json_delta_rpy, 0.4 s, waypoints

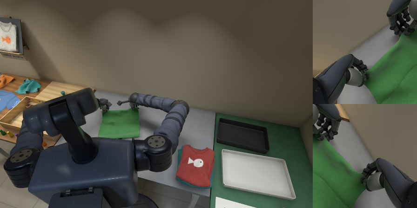R 645 -112 57, 0 0 -100, 98 19 0, 1, tips 17 43 121, 21 60 125, 4 58 124, -13 55 122, -27 56 109. L 649 80 57, 0 1 -100, -97 25 0, 1, tips 17 -43 122, 21 -59 126, 4 -58 125, -13 -52 122, -27 -54 109. Base. Camera -252 -196 1020, 69 -7 -72, -11 -99 -2

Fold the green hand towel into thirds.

{"right": {"position": {"x": -32.5, "y": 2.8, "z": 25.6}, "rotation": {"roll": -0.3, "pitch": -5.6, "yaw": 0.0}, "grip": 0.00, "thumb": {"thumb_x": 0.1, "thumb_y": 11.8, "thumb_z": -5.0}, "index": {"index_x": -0.7, "index_y": -11.0, "index_z": -4.0}, "middle": {"middle_x": 0.2, "middle_y": -4.0, "middle_z": -1.8}, "ring": {"ring_x": 0.0, "ring_y": 0.6, "ring_z": 0.0}, "little": {"little_x": 0.4, "little_y": 0.7, "little_z": 0.0}}, "left": {"position": {"x": -32.8, "y": 0.2, "z": 25.0}, "rotation": {"roll": -0.2, "pitch": -5.7, "yaw": 0.0}, "grip": 0.00, "thumb": {"thumb_x": -0.4, "thumb_y": -13.4, "thumb_z": -5.4}, "index": {"index_x": -0.9, "index_y": 12.4, "index_z": -4.3}, "middle": {"middle_x": 0.3, "middle_y": 6.8, "middle_z": -2.9}, "ring": {"ring_x": 0.0, "ring_y": 0.3, "ring_z": 0.0}, "little": {"little_x": 0.0, "little_y": 0.8, "little_z": 0.0}}}
